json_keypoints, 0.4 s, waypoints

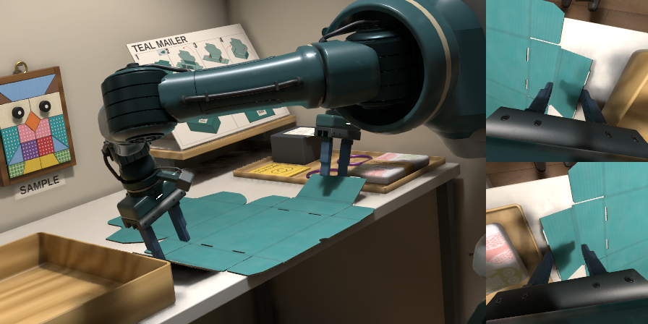R 495 -245 837, 3 29 -96, 0 96 29, 54. L 490 248 836, 2 -30 -95, 0 95 -30, 54. Base. Camera -504 1080 1273, 67 -70 -23, -74 -67 -12
{"right": {"points": [491.4, -279.7, 951.8, 494.9, -280.6, 826.3, 495.0, -209.5, 847.7]}, "left": {"points": [488.3, 283.5, 950.5, 490.5, 282.9, 825.0, 490.2, 212.7, 846.9]}, "base": [0.0, 0.0, 0.000]}

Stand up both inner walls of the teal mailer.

{"right": {"points": [462.0, -277.5, 946.9, 463.9, -267.1, 822.3, 463.6, -201.5, 847.7]}, "left": {"points": [458.2, 275.7, 947.3, 459.1, 264.9, 822.9, 458.5, 200.0, 848.0]}, "base": [-0.8, 0.2, 0.000]}
